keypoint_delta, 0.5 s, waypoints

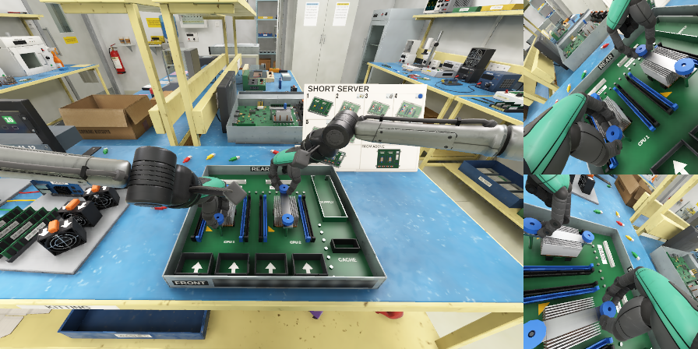R 59 351 395, 0 100 -1, -75 0 67, 18, tips 14 29 124, 23 61 125, 6 63 125, -10 42 57, -22 42 51. L -100 351 292, 1 100 0, -21 0 -98, 18, tips 15 -30 124, 24 -64 125, 6 -63 125, -10 -41 57, -22 -41 52. Base. Camera 433, 0 61 79, 100 0 0

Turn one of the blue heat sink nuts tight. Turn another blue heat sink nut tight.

R501500501474500502526499498t503521493i498492497m500492497r499500500l500500499 L502497501491501526513500479t502483495i498511497m500508497r500499499l500499499 B500500500
